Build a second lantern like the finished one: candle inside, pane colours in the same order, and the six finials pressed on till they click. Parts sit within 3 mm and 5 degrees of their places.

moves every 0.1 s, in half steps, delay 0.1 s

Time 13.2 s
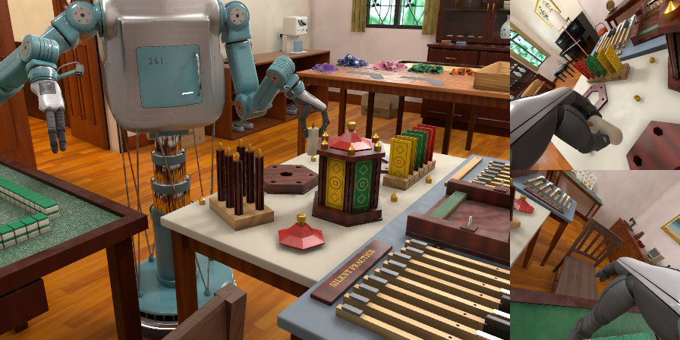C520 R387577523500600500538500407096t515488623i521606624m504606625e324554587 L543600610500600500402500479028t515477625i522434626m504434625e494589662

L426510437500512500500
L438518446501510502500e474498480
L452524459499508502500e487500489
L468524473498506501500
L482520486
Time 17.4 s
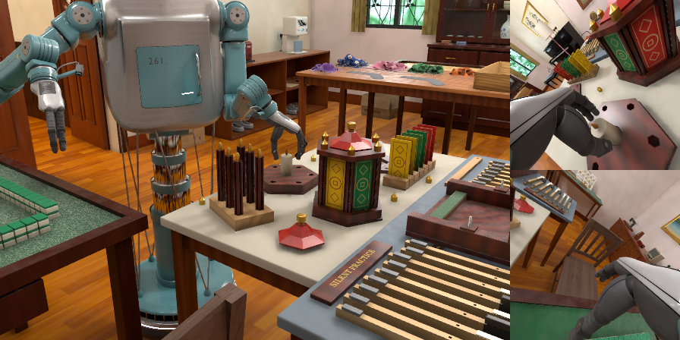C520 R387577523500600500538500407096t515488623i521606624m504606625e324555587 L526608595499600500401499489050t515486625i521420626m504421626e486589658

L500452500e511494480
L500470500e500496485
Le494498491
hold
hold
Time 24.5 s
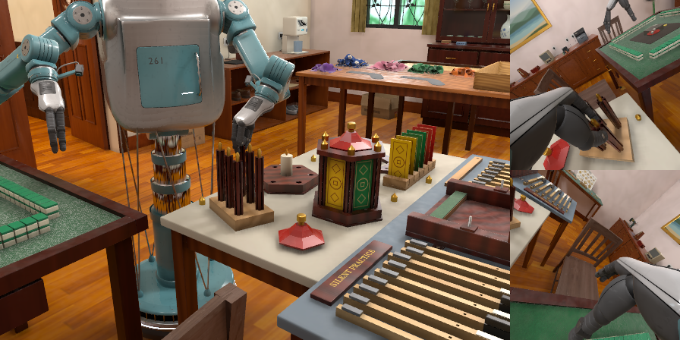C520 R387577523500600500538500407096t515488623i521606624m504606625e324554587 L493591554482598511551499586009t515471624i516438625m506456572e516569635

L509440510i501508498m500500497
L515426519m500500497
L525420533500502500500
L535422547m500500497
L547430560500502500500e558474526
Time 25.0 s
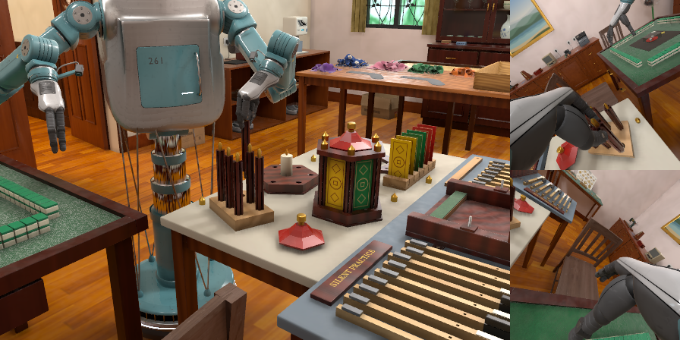C520 R387577523500600500538500407096t515488623i521606624m504606625e324554587 L498572561483598511552500586008t515470624i515438626m506456568e522564634

L555440568e579466548
L559452576502504499500m500500497e583462563
L561460581e572466570
L563472583e567468582
L565482584501502502500m500499498e559470592
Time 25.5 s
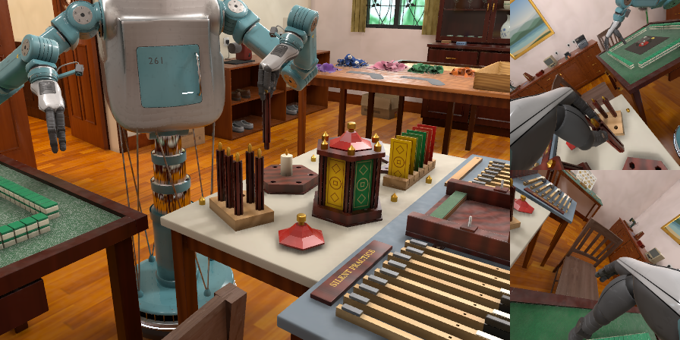C520 R387577523500600500538500407096t515488623i521606624m504606625e324554587 L513560581484598511553499585009t515470624i515438626m507456564e542556651

L566496586501504502500
L566508586
L562524581502504501500
L557540574
L549558562502502499500
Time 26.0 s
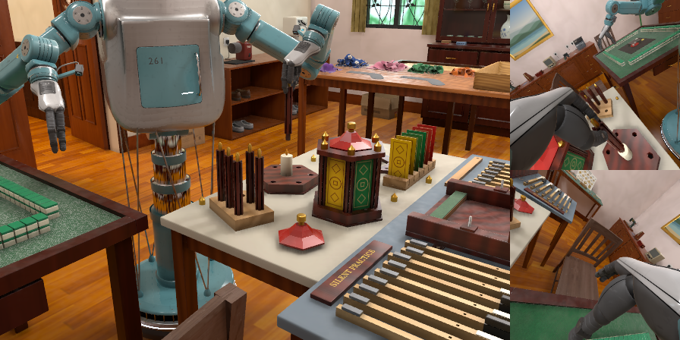C520 R387577523500600500538500407096t515488623i521606624m504606625e324554587 L530564602483598512556500583009t515470624i515438626m507455563e549553676

L540572550
L528578536
L516572523
L509556510
L503536505
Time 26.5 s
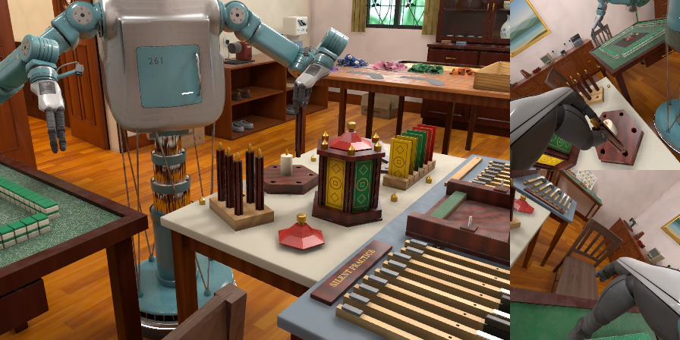C520 R387577523500600500538500407096t515488623i521606624m504606625e324554587 L536582611483598512556500583009t515470624i515438626m507455563e545557688

L501518502
L500508500
hold
hold
hold
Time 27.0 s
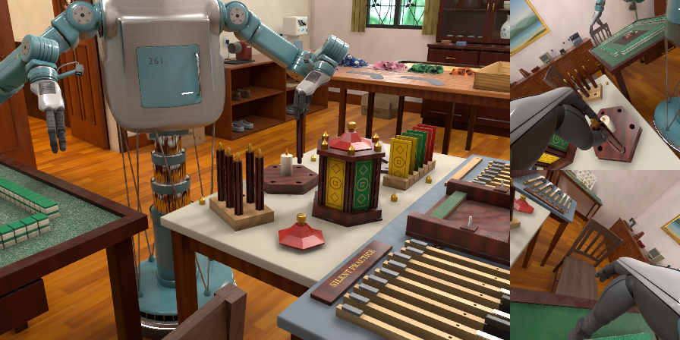C520 R387577523500600500538500407096t515488623i521606624m504606625e324554587 L536584611483598512556499583009t515470624i515438626m507455563e544558689

hold
L500500500
hold
hold
L500504500
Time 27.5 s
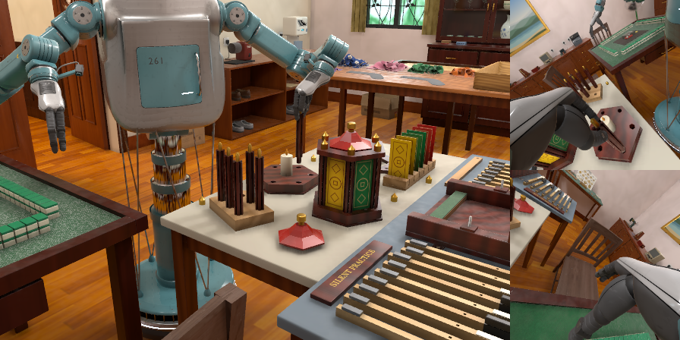C520 R387577523500600500538500407096t515488623i521606624m504606625e324554587 L536584611483598512556499583009t515470624i515438626m507455563e544558689

L498508501498500501500
L498514501498498499500
L498518501498498499500
L500520500
L500522500e488514501
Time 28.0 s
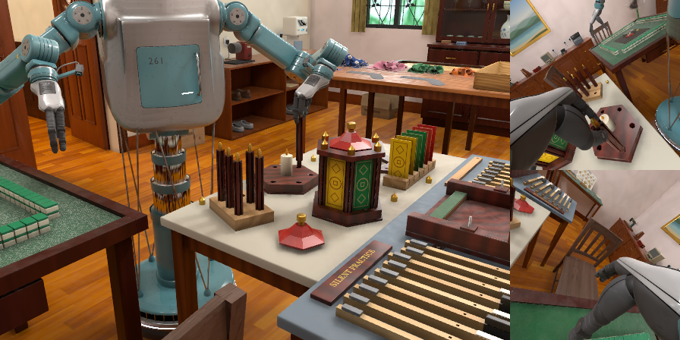C520 R387577523500600500538500407096t515488623i521606624m504606625e324554587 L536588611484598511555500583009t515470624i515438626m507455563e543560690

L500524500
L500522500
L498518501
L500514500
hold
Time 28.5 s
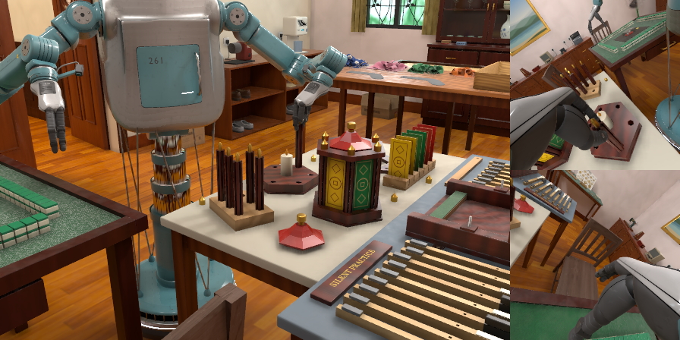C520 R387577523500600500538500407096t515488623i521606624m504606625e324554587 L536593611483598511555500583009t515470624i515438626m507455563e541562690

L500502500
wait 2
Lt501494499i501507498
L500500500t500498500i500502500
Lt500501500i500499500
Lt500501500i500498500
Lt500502500i500498500
Lt500502500i500498500
Lt500505500i500494500m500500502
Lt500506500i500492500m500499504
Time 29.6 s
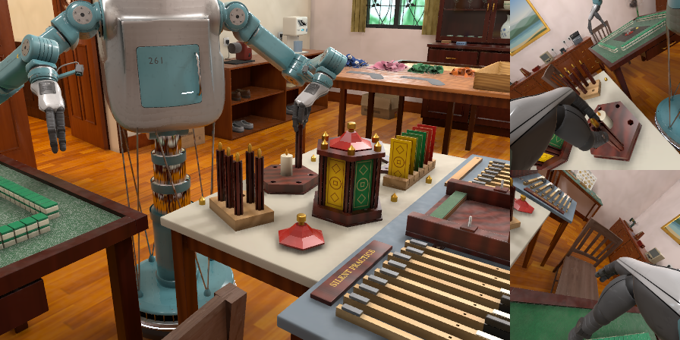C520 R387577523500600500538500407096t515488623i521606624m504606625e324554587 L536593611483598511555500583013t515473625i515435626m507455563e541562690

Lm500501505
Lm500500506
Lm500501505
L500496500t500502500m500501505
L500490500t500506500i500496500m500501504
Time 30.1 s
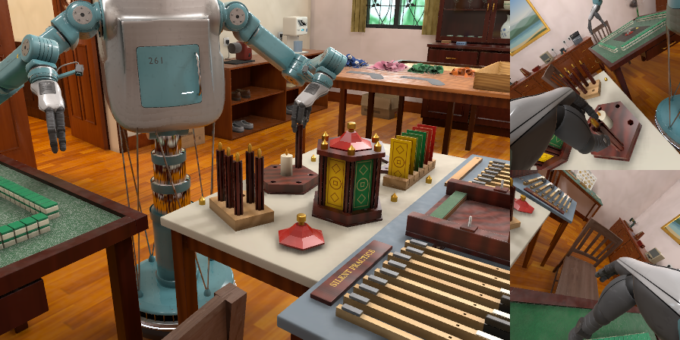C520 R387577523500600500538500407096t515488623i521606624m504606625e324554587 L536593611483598511555500583022t515478625i515427626m507455571e541562690

L499480498t500505500
L498462494
L495444489
L488430476500498500500
L477424460
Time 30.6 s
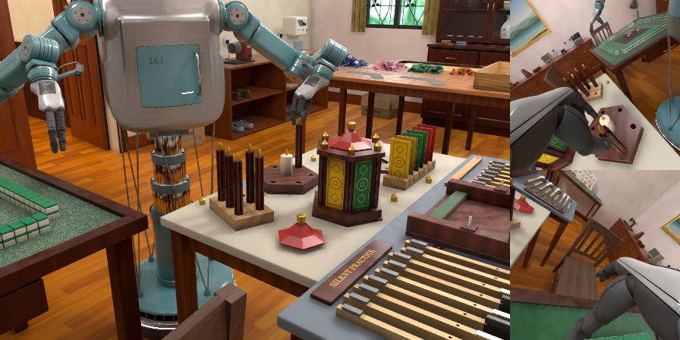C520 R387577523500600500538500407096t515488623i521606624m504606625e324554587 L535584609484598511555500583028t515483625i515423626m507456574e544559687

L468428442
L460438426
L452452413
L449464406500498500500
L446478403
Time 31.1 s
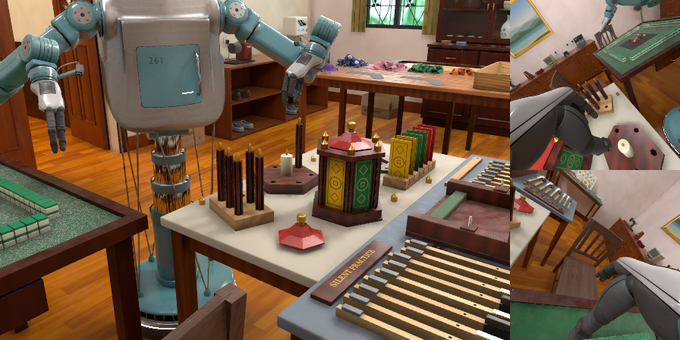C520 R387577523500600500538500407096t515488623i521606624m504606625e324554587 L525568591484598511555500584029t515483625i515423626m507456574e546556663

L445488401501498502500
L445500399
L446512398498498501500
L447524400498496501500
L449532406
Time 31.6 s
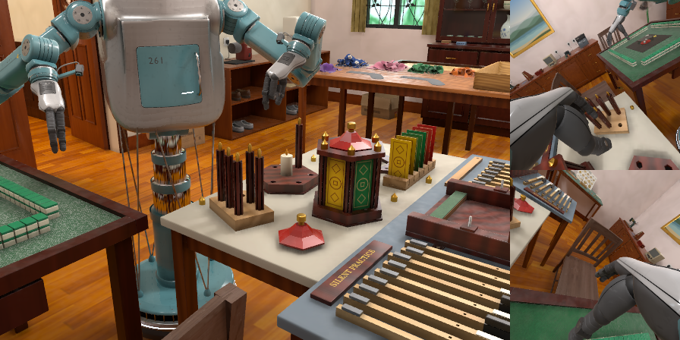C520 R387577523500600500538500407096t515488623i521606624m504606625e324554587 L511567565483598512553499585029t515483625i515423626m507456574e536554639

L452542411
L459550422
L468552440
L479548458
L488536476500498500500
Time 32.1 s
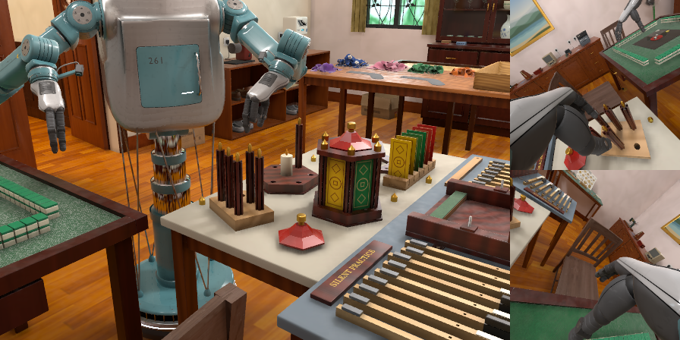C520 R387577523500600500538500407096t515488623i521606624m504606625e324554587 L500578546482598512552499585029t515483625i515423626m507456574e525553626

L495524489
hold
L500504500
hold
hold
L500518500t500494500i500506500
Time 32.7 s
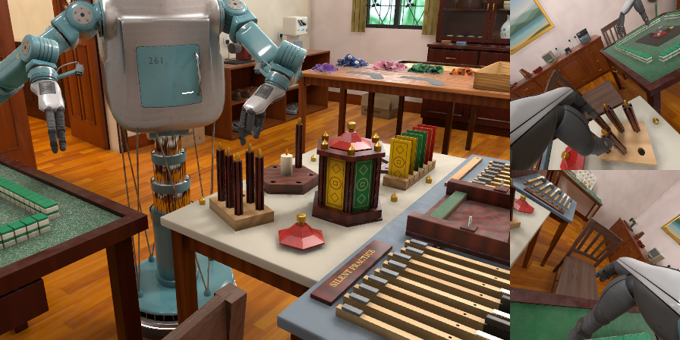C520 R387577523500600500538500407096t515488623i521606624m504606625e324554587 L499582543482598512552499586029t515483625i515423626m507456574e524554625

L499536502t500493500
L499546502i500507500
L500544500t500495500i500507500
L500536500t500495500i500507500
L498522501i500507500
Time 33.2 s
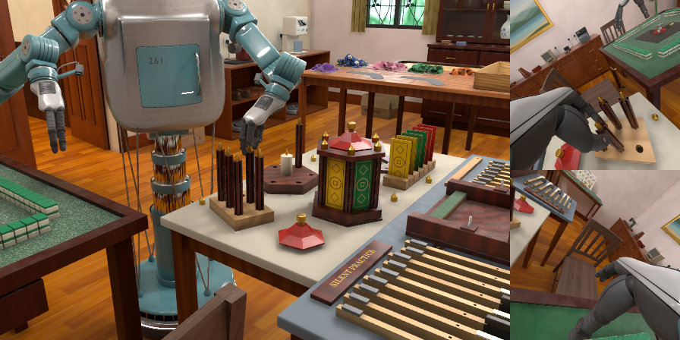C520 R387577523500600500538500407096t515488623i521606624m504606625e324554587 L499591543482598512552499586017t515476625i515432626m507456574e522558627

L500510500t500495500i500507500
Lt500495500i501507500
Lt500495500
Lt500496499i501506498
Lt500492497i501509496m500500497
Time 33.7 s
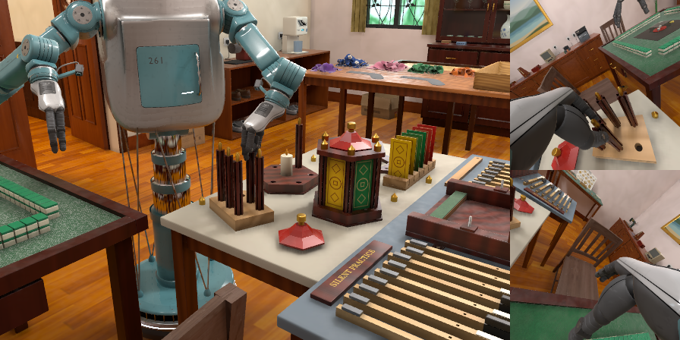C520 R387577523500600500538500407096t515488623i521606624m504606625e324554587 L499593543482598512552499586010t515472625i516438627m507456574e522558627

Li501510496
Lt501489497i502510497m500500497
L500496500t501490498m500500497
L500490500i501510498m500500497
L500474500
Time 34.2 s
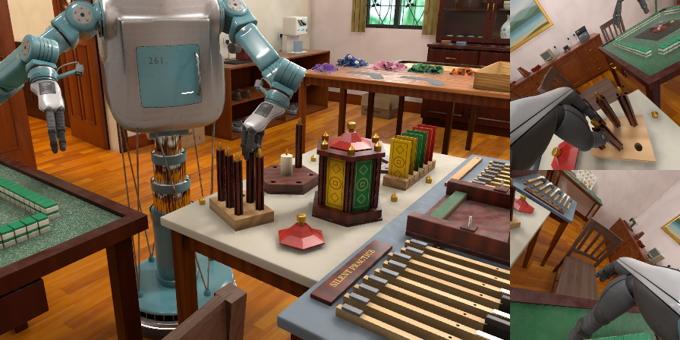C520 R387577523500600500538500407096t515488623i521606624m504606625e324554587 L499593544482598512552499586009t515472624i516439626m507456570e522558627

L501456502m500500497
L506438507
L517426516m500500497
L528426530
L538432544500502500500m500500497
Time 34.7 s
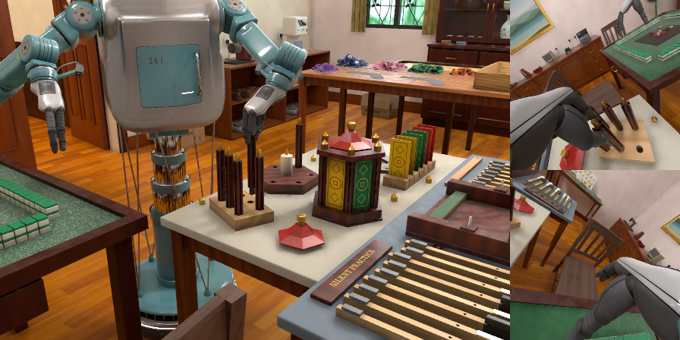C520 R387577523500600500538500407096t515488623i521606624m504606625e324554587 L501579546482598511552499586009t515472625i515440626m507456566e527554628

L552446557
L561462567500502500500
L567480575500504500500
L570494579
L573502580502504501500
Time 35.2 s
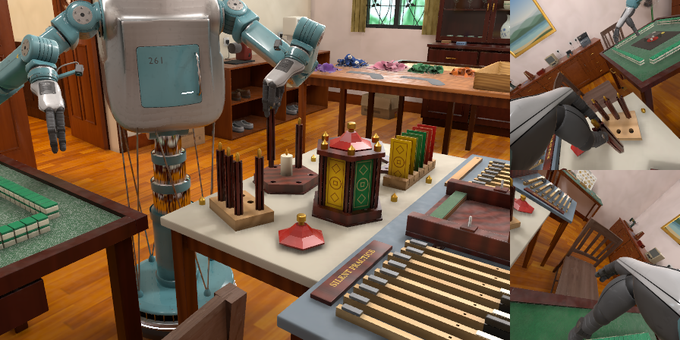C520 R387577523500600500538500407096t515488623i521606624m504606625e324554587 L516568562483598511553500585009t515472625i515440626m507456564e538553641

L573506580
L573512580
L572518578500502500500
L567528573500504500500
L558540565
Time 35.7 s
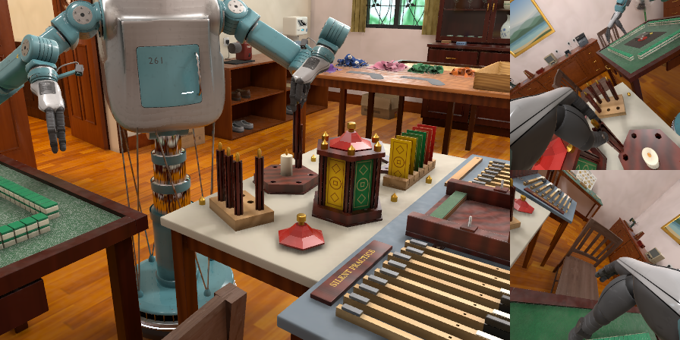C520 R387577523500600500538500407096t515488623i521606624m504606625e324554587 L535571583483598511555500583009t515472625i515440626m507456564e546554661

L547548552502502499500
L534550536
L520542522
L509530510
L503516503
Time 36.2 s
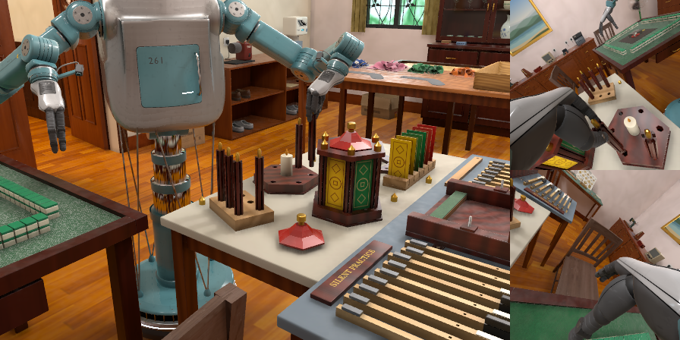C520 R387577523500600500538500407096t515488623i521606624m504606625e324554587 L544583594483598512556500583009t515472625i515440626m507456564e547556670

hold
L500502500
hold
hold
L500500500
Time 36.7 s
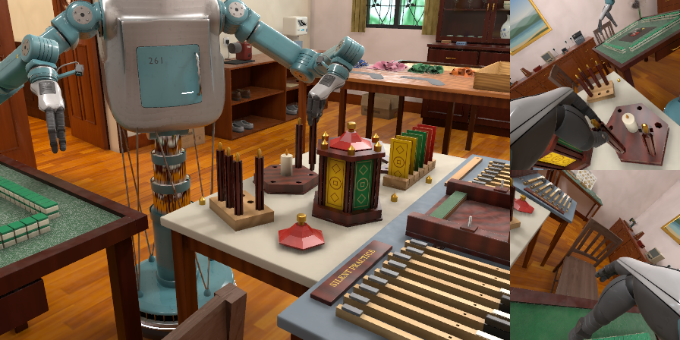C520 R387577523500600500538500407096t515488623i521606624m504606625e324554587 L545584594483598512556499583009t515472625i515440626m507456564e547556671

hold
hold
L499504498
L498508499
L498514499500498500500
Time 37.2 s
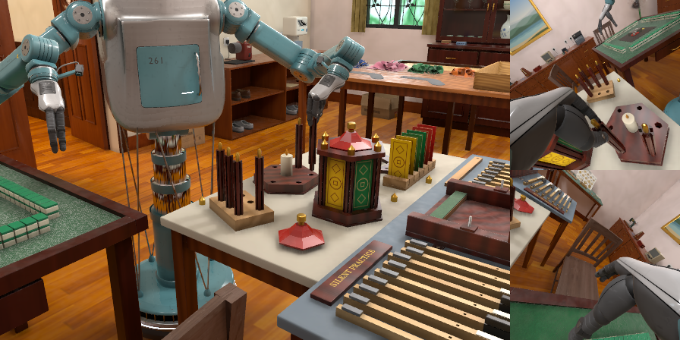C520 R387577523500600500538500407096t515488623i521606624m504606625e324554587 L544585594483598512556499583009t515472625i515440626m507456564e546556670

L498518499501496502500
L499520498
L500522500
L500524500
L500524500
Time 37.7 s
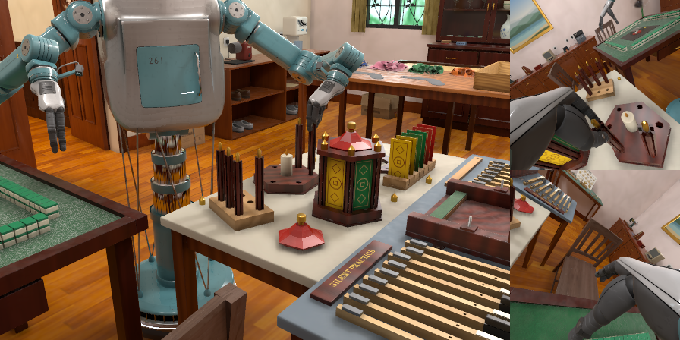C520 R387577523500600500538500407096t515488623i521606624m504606625e324554587 L544590594482598512555500584009t515472625i515440626m507456564e545558671

L500520500
L498514501
hold
L500502500
hold
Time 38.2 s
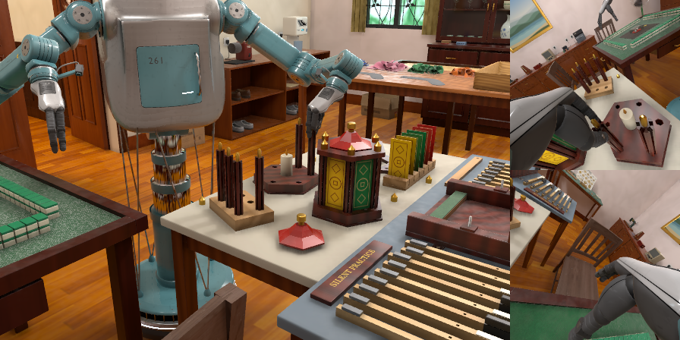C520 R387577523500600500538500407096t515488623i521606624m504606625e324554587 L544593593482598512555500584009t515472625i515440626m507456564e544559671

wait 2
Lt501495499i501505499
L500500500t501500500i500501500
Lt500501500i500499500
L500500500t500502500i500499500
Lt500502500i500498500
Lt500503500i500497500
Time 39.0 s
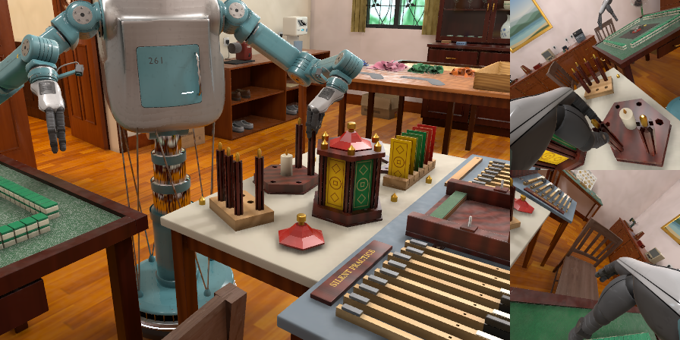C520 R387577523500600500538500407096t515488623i521606624m504606625e324554587 L544593593482598512555500584013t516474625i515438627m507456564e544559671

Lt500507500i500489499m500500502
Lm500501507
Lt500503500
Li500497500m499500506
L500498500t500500499i500498500m499500505
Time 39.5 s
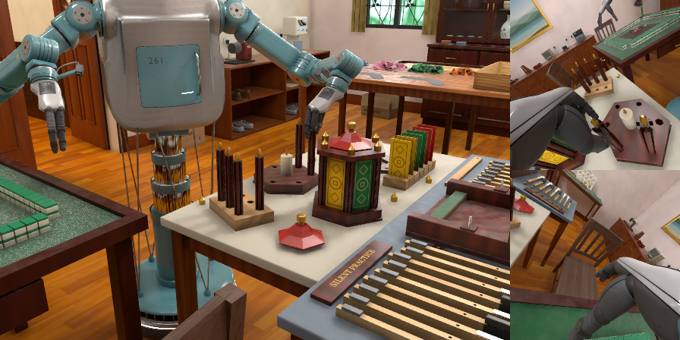C520 R387577523500600500538500407096t515488623i521606624m504606625e324554587 L544593593482598512555500584023t515480625i515427626m507457570e544559671

L500492500t500504500i500495500
L499480498i500496500m500500502
L497462497m500500501
L494446491
L489430480
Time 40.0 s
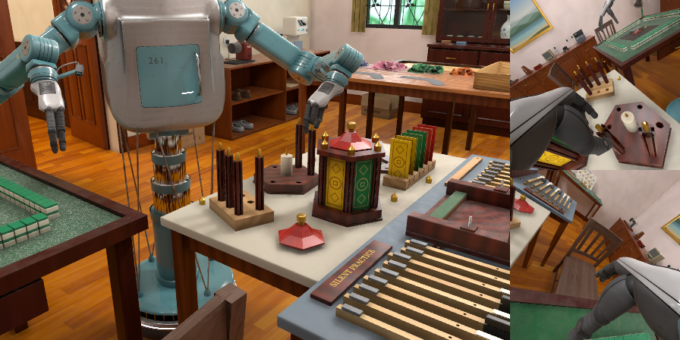C520 R387577523500600500538500407096t515488623i521606624m504606625e324554587 L543586593482598512555500584029t515484625i515423626m506457574e546557670

L479424466
L468428448500498500500
L458438434
L451450422
L447462415
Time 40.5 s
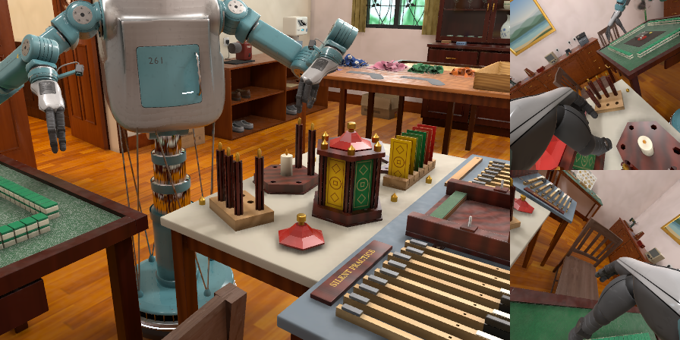C520 R387577523500600500538500407096t515488623i521606624m504606625e324554587 L533568576482598512554499584029t515484625i515423626m506457574e545552654

L443476409500498500500
L441488408
L440500406
L441512408498498499500
L443522409
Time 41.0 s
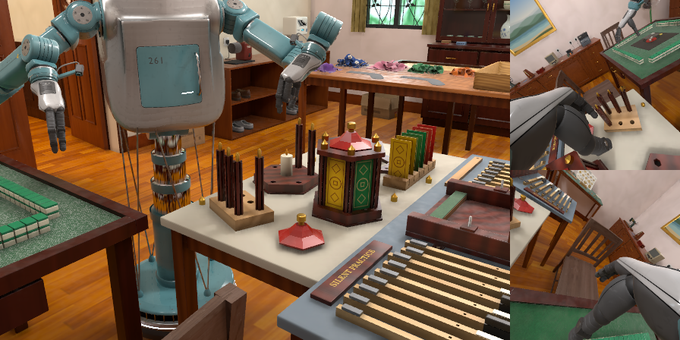C520 R387577523500600500538500407096t515488623i521606624m504606625e324554587 L518567552482598512553499585029t515484625i515423626m506457574e535548632

L444532413
L450542418
L457548429498498501500
L467550447
L478546462
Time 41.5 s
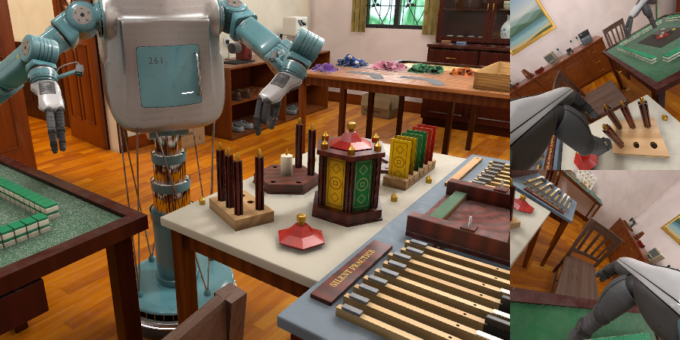C520 R387577523500600500538500407096t515488623i521606624m504606625e324554587 L507577535482598512552499585029t515484625i515423626m506457574e522544618

L486534479
L493522489
hold
hold
hold
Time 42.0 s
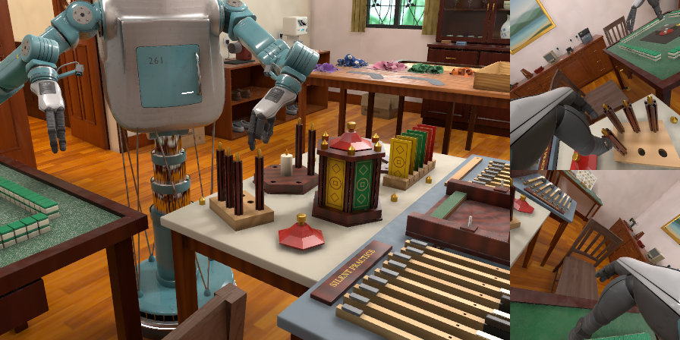C520 R387577523500600500538500407096t515488623i521606624m504606625e324554587 L505582532482598511552500585029t515484625i515423626m506457574e519543616

hold
L500518500t500497500i500502500
L498534501t500493500i500506500
L498546501
L501544502t500494500i500506500
L501536502t500495500i500506500
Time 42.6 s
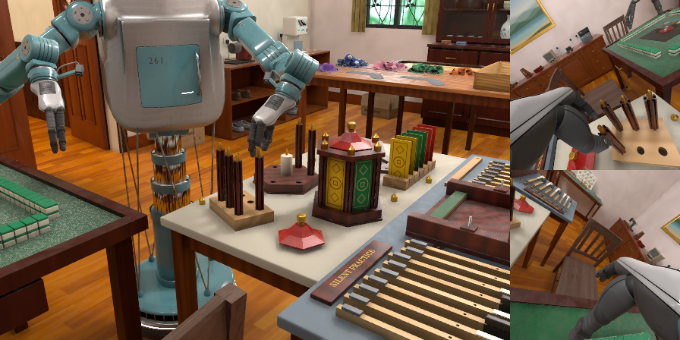C520 R387577523500600500538500407096t515488623i521606624m504606625e324554587 L505589532482598511552500585020t515478625i516428626m506457574e517546616

L500522500t500495500i500506500
Lt500495500i500506500
Lt500494500i500506500
L500500500t500495500i500506500
Lt499495500i500507500
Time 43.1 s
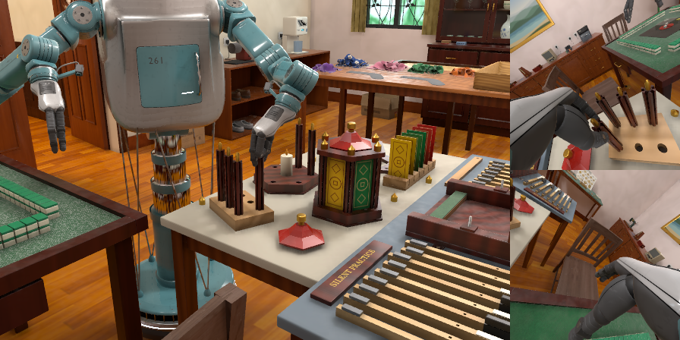C520 R387577523500600500538500407096t515488623i521606624m504606625e324554587 L505593533482598511552500585010t516471625i516436626m506457574e517547616

Lt500496498i500505498
Lt500492497i501508497m500500497
Lt501491497i501508497
L500496500t501490498i501509498m500500497
L500490500m500500497
